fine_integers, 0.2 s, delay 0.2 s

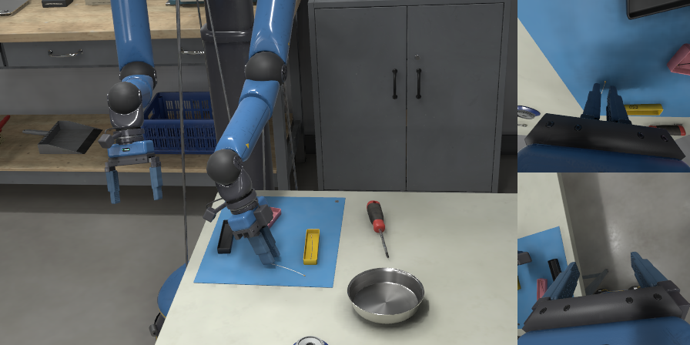R 580 -76 124, 42 12 -90, 0 -99 -13, 94. L 643 236 22, 11 38 -92, -96 27 0, 16. Base. Camera 2025 576 1019, -85 -21 -48, -20 98 -8
58014,-7584,12364,-29443,368,-6461,9400,64344,23627,2238,-16901,22323,3448,1600,0,0,0

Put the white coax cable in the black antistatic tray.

57986,-7601,12374,-29441,368,-6462,9400,64284,23579,1483,-16889,22326,3430,1600,1,1,1
